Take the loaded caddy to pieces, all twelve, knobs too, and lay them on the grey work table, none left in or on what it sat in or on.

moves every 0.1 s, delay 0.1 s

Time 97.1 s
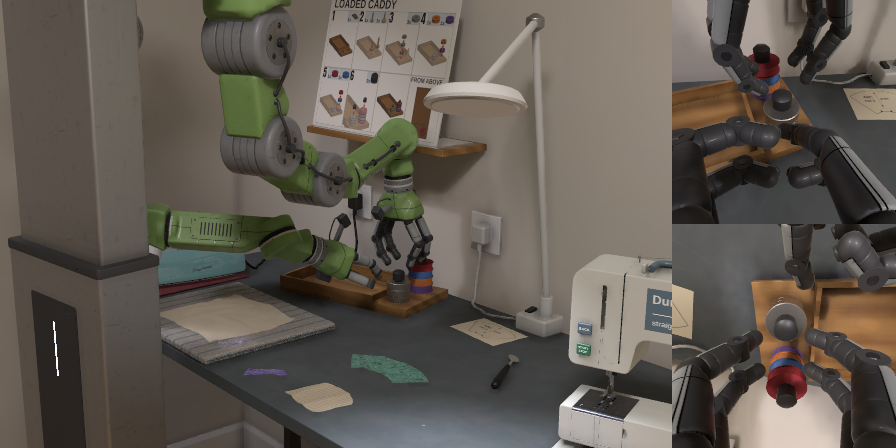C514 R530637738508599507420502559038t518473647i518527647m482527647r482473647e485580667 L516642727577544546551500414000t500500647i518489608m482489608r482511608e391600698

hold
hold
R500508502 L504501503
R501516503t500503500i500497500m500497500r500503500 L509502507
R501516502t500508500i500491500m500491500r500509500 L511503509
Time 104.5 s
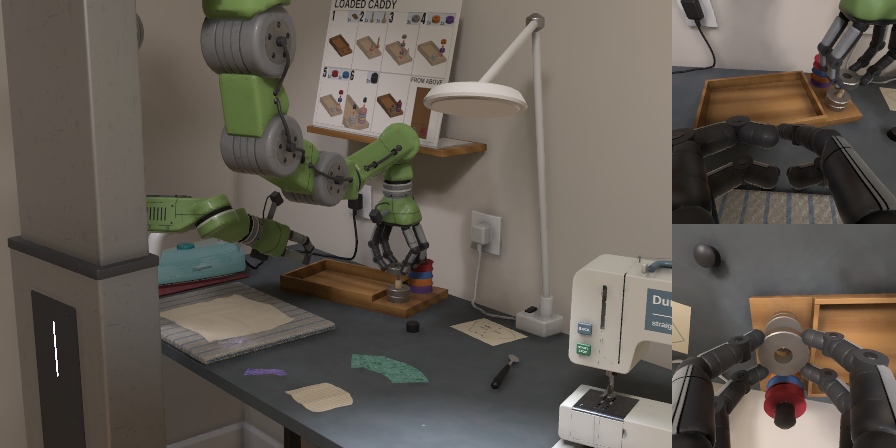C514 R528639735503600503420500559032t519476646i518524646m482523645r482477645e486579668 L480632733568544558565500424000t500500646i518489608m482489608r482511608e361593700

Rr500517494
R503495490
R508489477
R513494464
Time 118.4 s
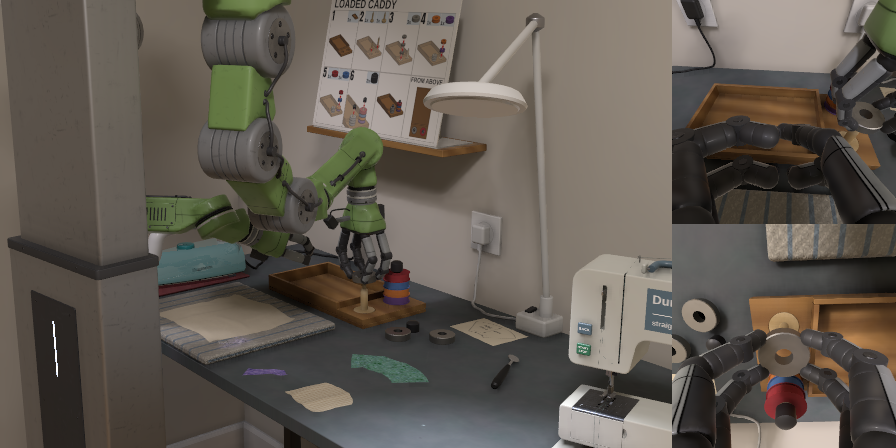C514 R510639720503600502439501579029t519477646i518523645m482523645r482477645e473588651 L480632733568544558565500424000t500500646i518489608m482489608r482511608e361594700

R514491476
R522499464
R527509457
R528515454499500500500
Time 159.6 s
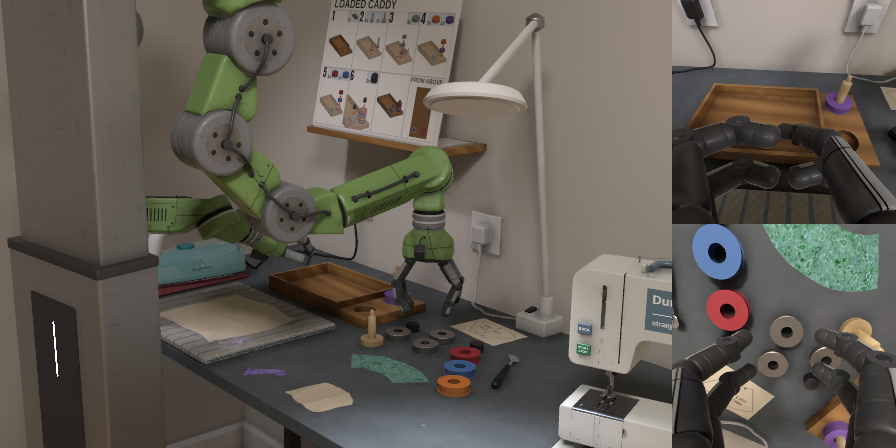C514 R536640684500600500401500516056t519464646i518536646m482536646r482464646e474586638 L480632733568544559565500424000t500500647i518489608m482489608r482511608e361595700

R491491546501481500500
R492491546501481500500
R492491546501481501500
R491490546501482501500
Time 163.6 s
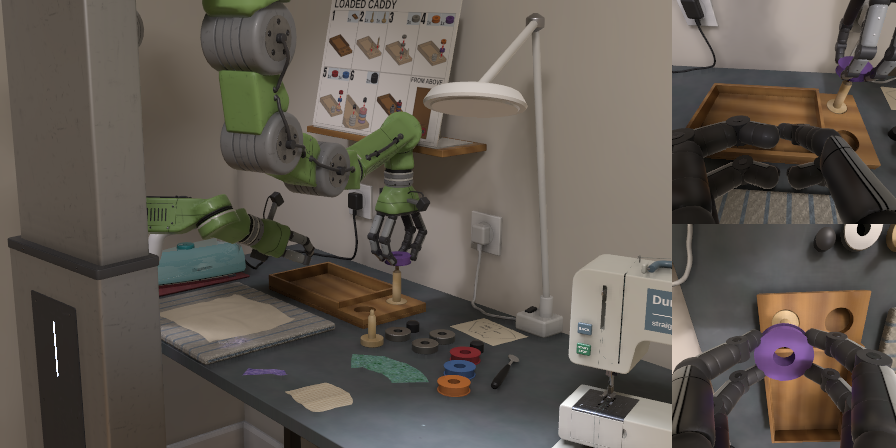C514 R527634734500600500420500440037t519473646i518527646m482526646r482474646e486576669 L480632733568544559565500424000t500500647i518489608m482489608r482511608e361594700

R509490483t500510497
R516491472
R523499461t500511497i500485496m500486496r500514496
R527506455t500512496i500482495m500484495r500516495
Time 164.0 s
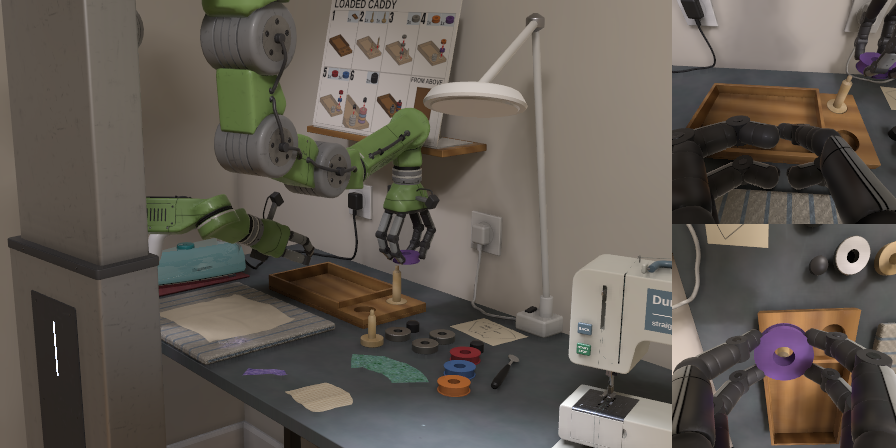C514 R535632720500600501420500440037t519473646i518527646m482526646r482474646e487576662 L480632733568544559565500424000t500500647i518489608m482489608r482511608e361595700

R528509454t500514495i500480493m500482494r500518494
R527510455t499515495i500479493m500480493r500519493
R527510455r500519494
R527511455
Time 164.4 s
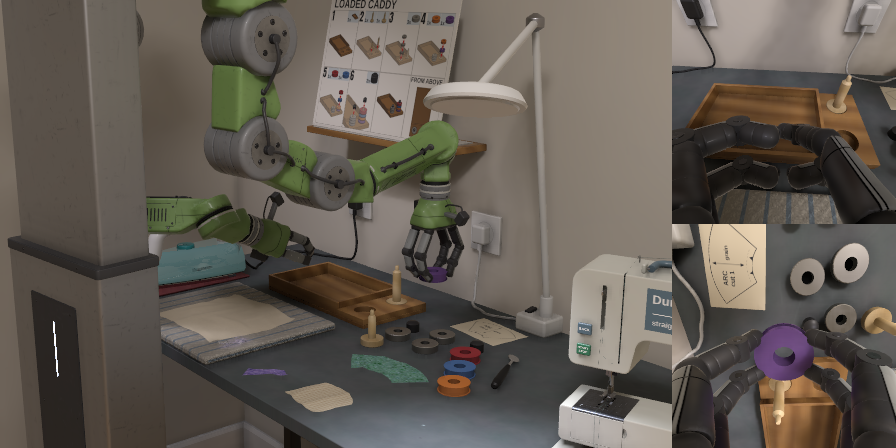C514 R547637700499600501420500440037t519474646i518527646m482526646r482475646e488579652 L480632733568544559565500424000t500500647i518489608m482489608r482511608e361595700

R527510455t500509498i500486496m500488497r500512497
R527510454t500511497i500484495m500485496r500514496
R527510454t500513496i500481494m500483495r500517495
R527511455t500512497i500484496m500485496r500515496
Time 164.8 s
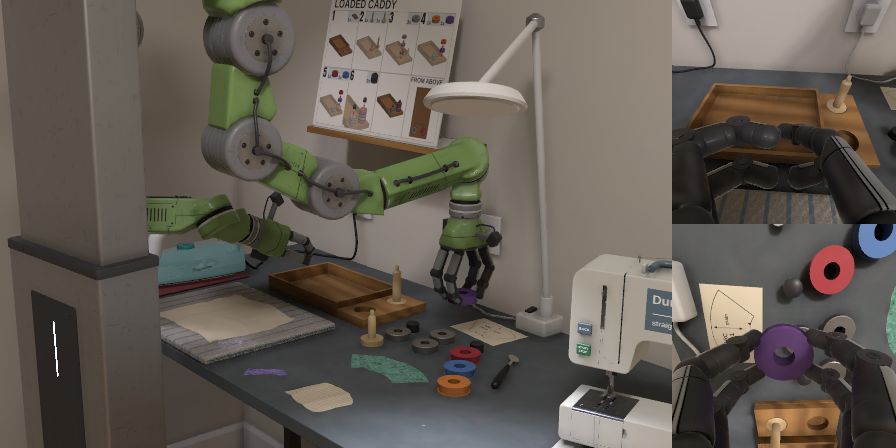C514 R558641683499600501420500440037t519473646i518527646m482526646r482474646e491580645 L480632733568544559565500424000t500500647i518489608m482489608r482511608e361595700

R526510456t500513496i500481494m500483495r500517495
R526510455t499515495i500479493m500481494r500519494
R527509455
R526511456
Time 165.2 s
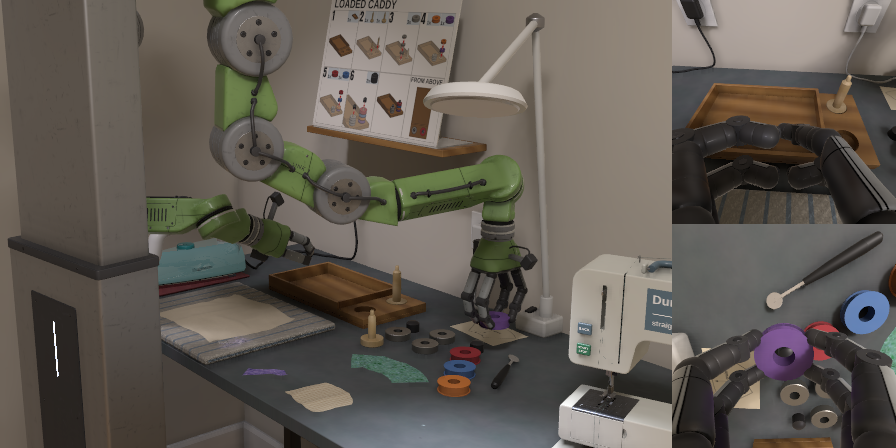C514 R571646661499600501420500439037t519474646i518527646m482526646r482475646e497580640 L481632733568544559565500424000t500500647i518489608m482489608r482511608e361595700

R527512456
R524515459
R520520465
R514522476
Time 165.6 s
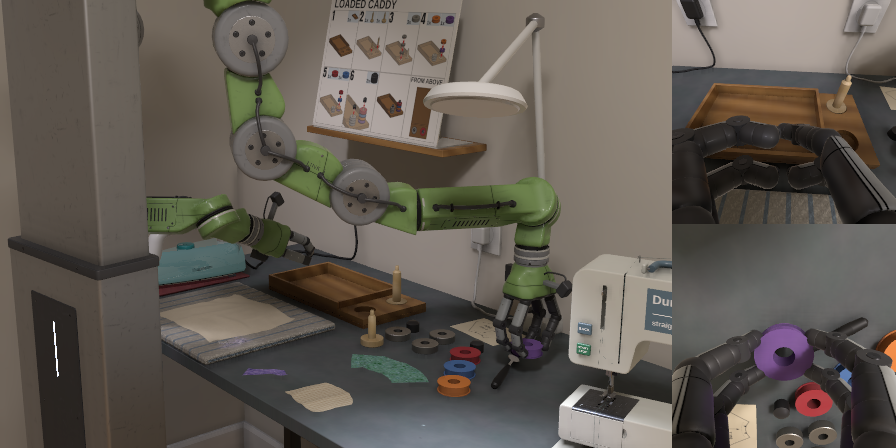C514 R580653645499600501420499440037t519474646i518527646m482526646r482475646e505579635 L481632733568544559565501424000t500500647i518489608m482489608r482511608e361595700

R507520488
R502514496t500507498i500489497m500490497r500510497
R500507500t501500500i500499500m500499500r500501500
R499502500t500499500i500501500m500501500r500499500
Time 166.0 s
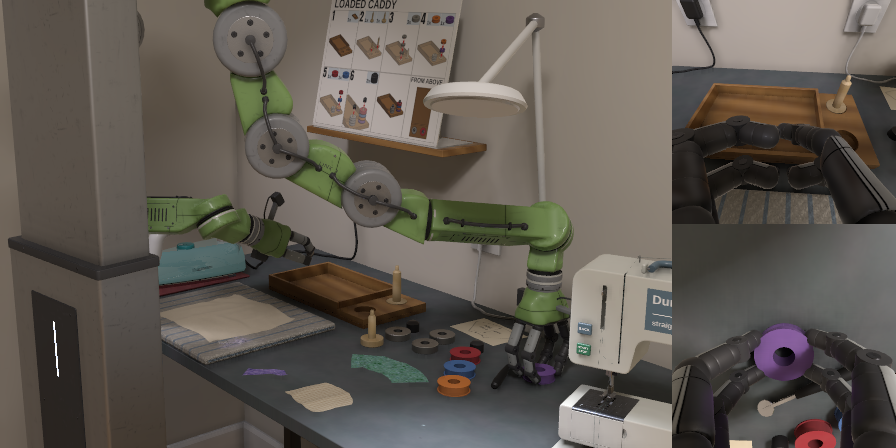C514 R583660642499600500420500440039t519473646i518528646m482527646r482473646e508580634 L481632733568544559565500424000t500500647i518489608m482489608r482511608e361595700

Rt500499500i500501500m500501500r500499500
Rt499498500i500502500m500502500r500498500
Rt500498500i500502500m500503500r500498500
Rt500492500i500508500m500508500r500491500
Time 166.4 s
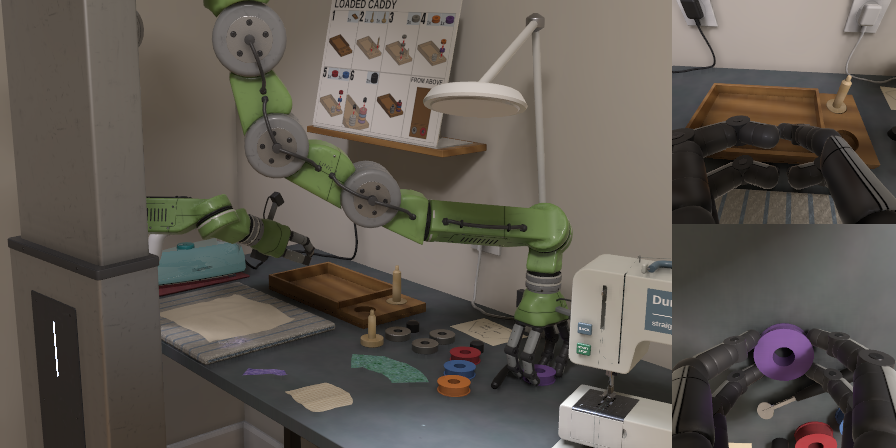C514 R583660642500600500420500440044t519470646i518530646m482529646r482471646e508580634 L481632733568544559565501424000t500500647i518489608m482489608r482511608e361595700

Rt500493500i500507500r500492500
hold
R498496501
R497487503
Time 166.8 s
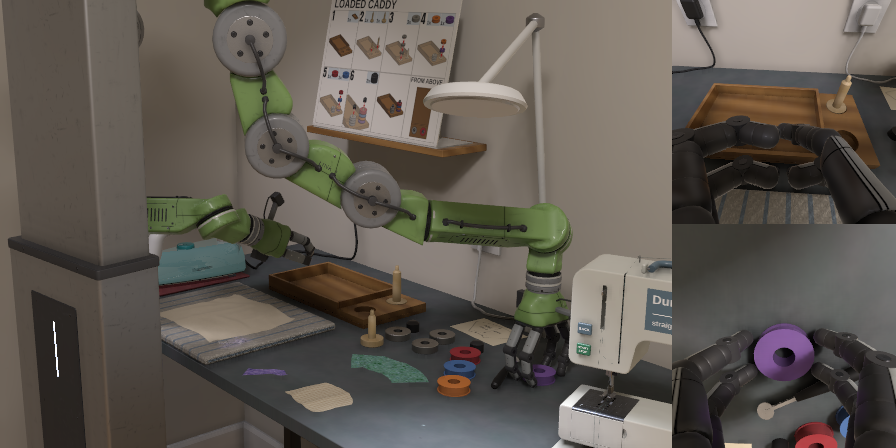C514 R582660642500600500420500440056t519464646i518536646m482535646r482464646e508580634 L481632733568544559565501424000t500500647i518489608m482489608r482511608e361595700

R494477508t500503501i500497501m500497501r500503501
R486473521t500509501i500491501m500492501r500509501
R478474533t500512500i500488500m500489500r500512500
R473480541t500512500i500488500m500488500r500512500
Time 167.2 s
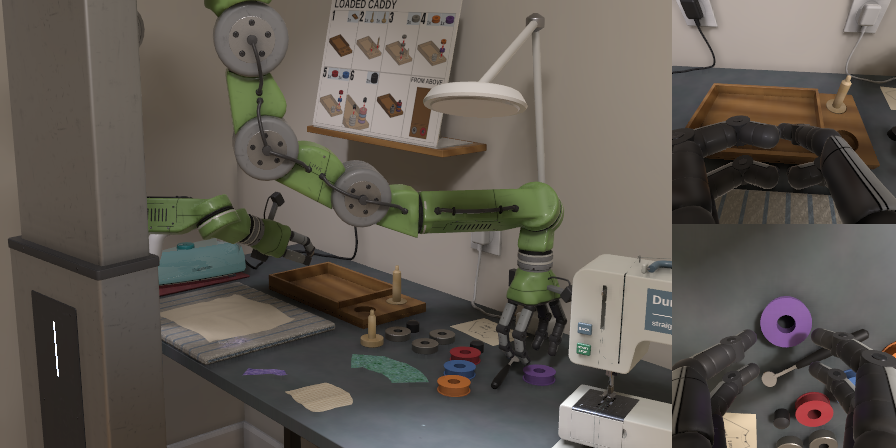C514 R576648653500600500420500440037t519474647i518527647m482527647r482473647e501580637 L481632733568544559565501424000t500500647i518489608m482489608r482511608e361595700

R470486546t500504499i500494499m500494499r500506499e482498513 Le500501500
R470489547t500509497i500487496m500487496r500513496
R470490547t500501500i500499500m500499500r500501500
R470490547t500506499i500493498m500493498r500507498
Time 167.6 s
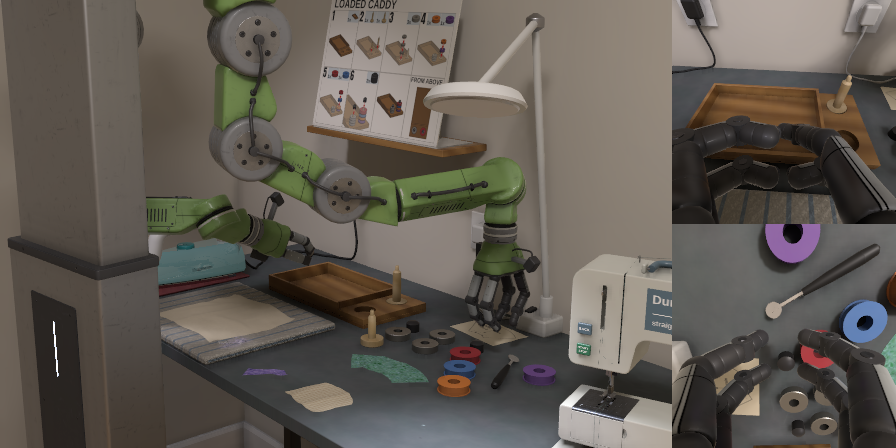C514 R565644671500600500420500440020t519481645i518518645m482518645r482482645e493580642 L481632733568544559565501424000t500500647i518489608m482489608r482511608e361595700

R470490547t500497502i500503502m500503502r500497502
R470490546t500498501
R470490547
R470491546
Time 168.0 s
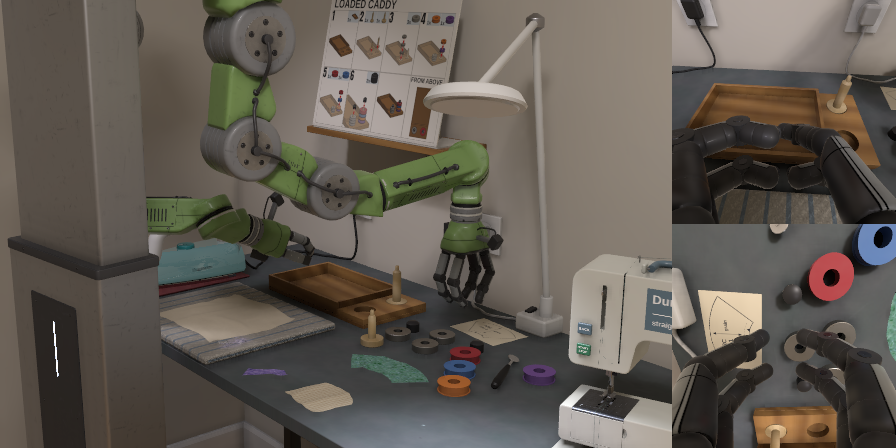C514 R552640692500600500420500440025t519479647i518520647m482520646r482480646e489580648 L481632733568544559565500424000t500500647i518489608m482489608r482511608e361595700

R470490546
R470490546
R470490546
R471490546
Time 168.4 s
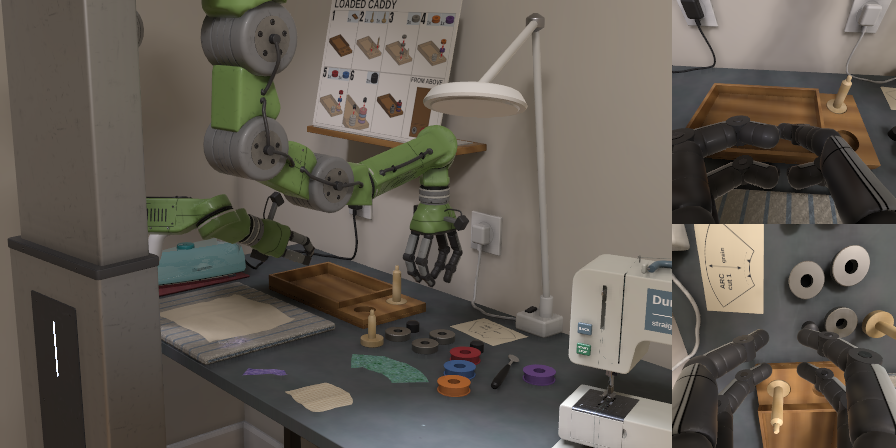C514 R538635715500600499420500440025t519479647i518520647m482520646r482480647e487578656 L480632733568544559565500424000t500500647i518489608m482489608r482511608e361595700

R471490546
R472491544
R474493540
R479498531
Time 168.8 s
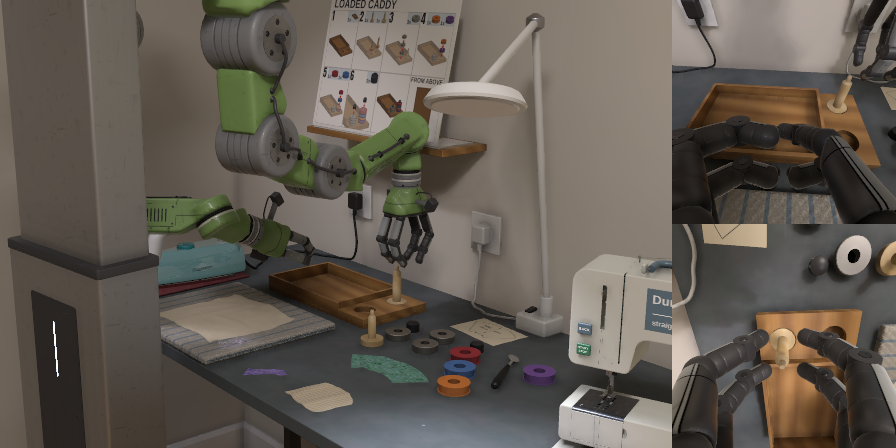C514 R527632734500600499420500440025t519479647i518520647m482520646r482480647e486575667 L480632733568544559565500424000t500500647i518489608m482489608r482511608e361595700

R486502520
R493502509
hold
hold
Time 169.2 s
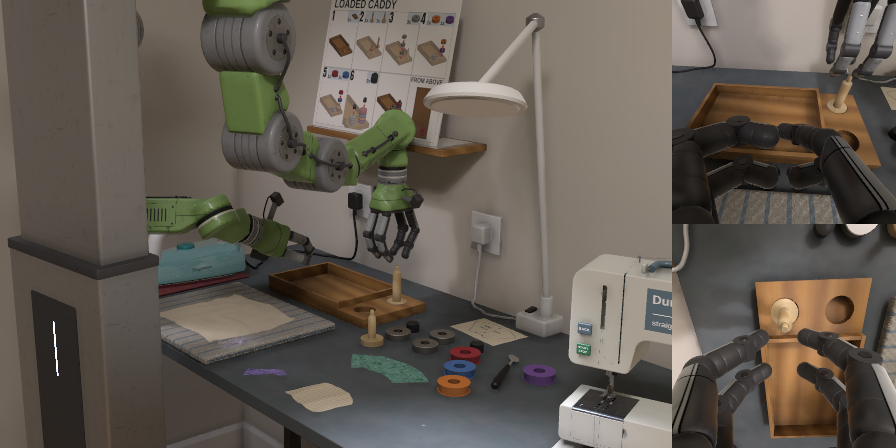C514 R524633738500600500420500440025t519479647i518520647m482520646r482480647e486574671 L480632733568544559565500424000t500500647i518489608m482489608r482511608e361595700

hold
hold
hold
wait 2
R499514498
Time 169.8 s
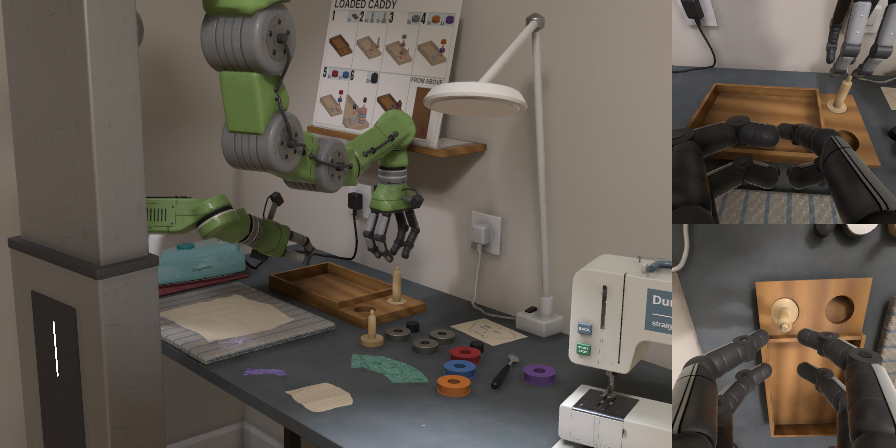C514 R524633738500600500420500440025t519479647i518520647m482520646r482480647e486574671 L480632733568544559565500424000t500500647i518489608m482489608r482511608e361595700

R498528498t500503500i500497500m500498500r500503500
R499527498t500505500i500495500m500495500r500505500
R500518499t500505500i500495500r500505500
R500510499t500505500i500495500m500495500r500505500
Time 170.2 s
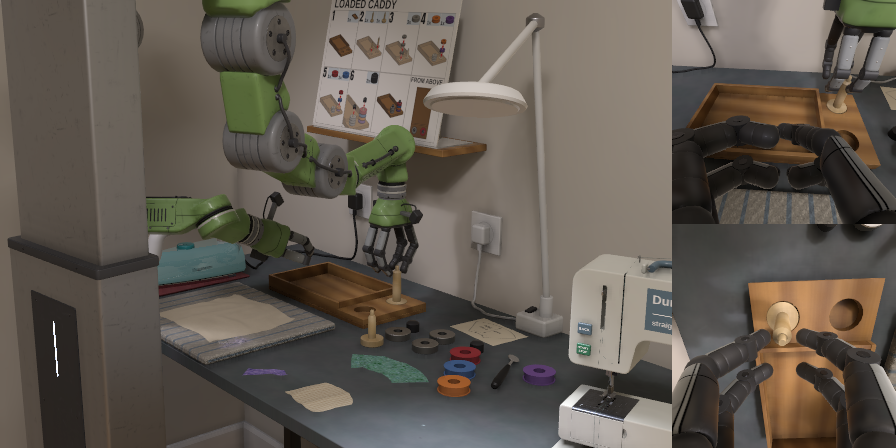C514 R524644737499600500420499440017t519483647i518517647m482517646r482483647e486577671 L480632733568544559565500424000t500500647i518489608m482489608r482511608e361595700

Rt500502499i500497499m500498499r500503499
Rt500507497i500489495m500490496r500510496
Rt500513494i500480491m500483492r500517492
Rt500515493i500478489m500481491r500519491
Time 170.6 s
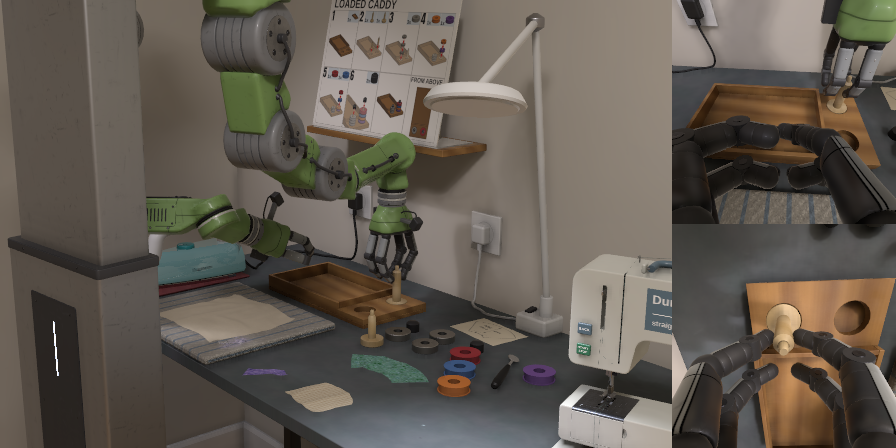C514 R524645737500600500420500440013t519485646i518514646m482507643r482493643e486578670 L480632733568544559565500424000t500500647i518489608m482489608r482511608e361595700

Ri500479490m500488494r500513494
R499494499t500516493i500478490m500488494
R499487499r500512494
R500484500
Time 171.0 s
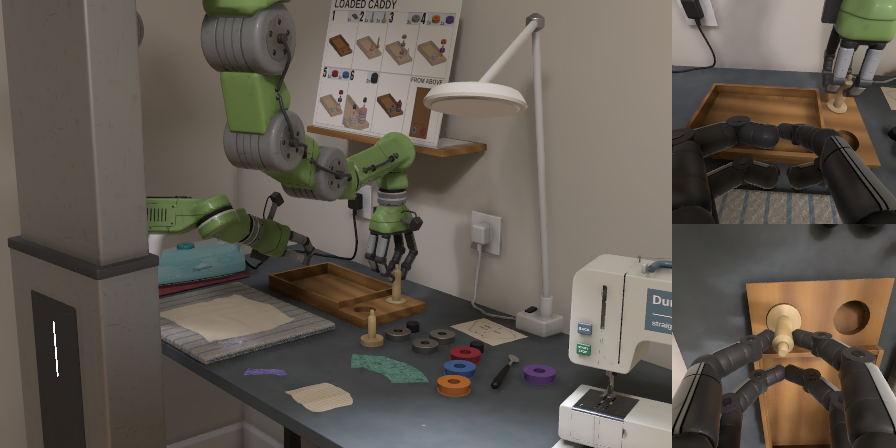C514 R524642737500600500420500440012t519486646i518514646m482506642r482495643e485577670 L480632733568544559565500424000t500500647i518489608m482489608r482511608e361595700

R500486499
R500491499
hold
hold
